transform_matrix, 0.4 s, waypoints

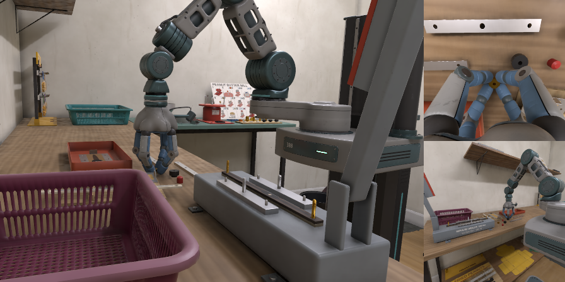R 503 -169 18, 0 0 -100, 81 59 0, 15, tips 0 -16 157, 16 0 157, 0 17 157, -17 0 157. Camera 871 664 230, -54 -83 -15, -84 54 3
matrix: -0.589 0.808 0.000 0.503 0.808 0.589 0.000 -0.169 0.000 0.000 -1.000 0.018; gripper: 0.015; thumb: 0.000 -0.016 0.157; index: 0.016 0.000 0.157; middle: 0.000 0.017 0.157; ring: -0.017 0.000 0.157

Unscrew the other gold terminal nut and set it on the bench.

matrix: -0.590 0.808 0.000 0.503 0.808 0.590 0.000 -0.169 0.000 0.000 -1.000 0.018; gripper: 0.023; thumb: 0.000 -0.021 0.157; index: 0.021 0.000 0.158; middle: 0.000 0.021 0.157; ring: -0.021 0.000 0.157
